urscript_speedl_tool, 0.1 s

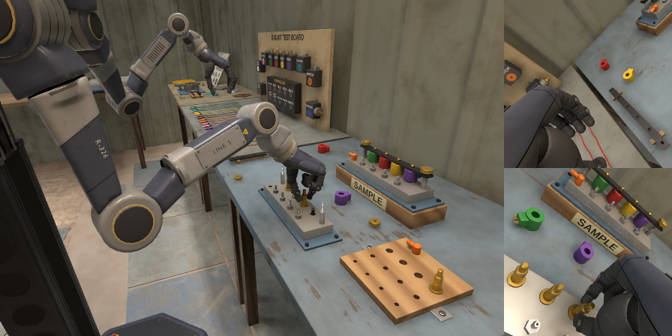R 107 367 641, 0 100 0, 96 0 29, 4, tips 15 33 125, 16 60 125, 7 45 62, -10 43 56, -22 41 53. L -115 174 1055, 0 100 0, -99 0 -15, 39, tips 15 -20 124, 21 -75 125, 4 -74 125, -12 -75 122, -27 -77 109. Base. Camera 425, -2 41 91, 100 5 0

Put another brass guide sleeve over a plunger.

speedl(in_tool([0.000, 0.000, 0.000, 0.00, 0.00, 0.00]), a=5) # right
rq_move(225) # right
set_thumb([0.000, -0.027, -0.001]) # right
set_index([-0.001, 0.026, -0.001]) # right
set_middle([0.000, -0.002, 0.045]) # right
set_ring([0.002, -0.017, 0.033]) # right
set_little([0.004, -0.016, 0.021]) # right
speedl(in_tool([0.000, 0.000, 0.000, 0.00, 0.00, 0.00]), a=5) # left
rq_move(150) # left
set_thumb([0.000, 0.000, 0.000]) # left
set_index([0.000, 0.000, 0.000]) # left
set_middle([0.000, 0.000, 0.000]) # left
set_ring([0.000, 0.000, 0.000]) # left
set_little([0.000, 0.000, 0.000]) # left
set_base([0.000, 0.000, 0.00])
